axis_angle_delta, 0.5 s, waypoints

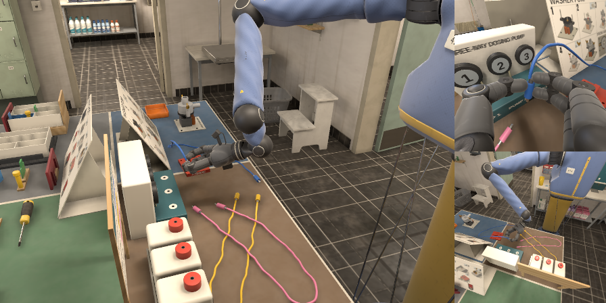R 731 -433 140, 80 -47 -36, -54 -83 -12, 6, tips 0 -16 158, 15 12 160, -15 14 160. Base. Camera 900 582 764, -26 -83 -49, -96 29 0

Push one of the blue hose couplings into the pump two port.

position: 5.8 1.8 -1.7; rotation: -0.85 -0.50 0.12 21.4; gripper: 0.0; thumb: 0.0 1.6 -1.0; index: 0.0 -1.5 -0.8; middle: 0.0 -1.6 -0.8
base: 0.0 0.0 0.0
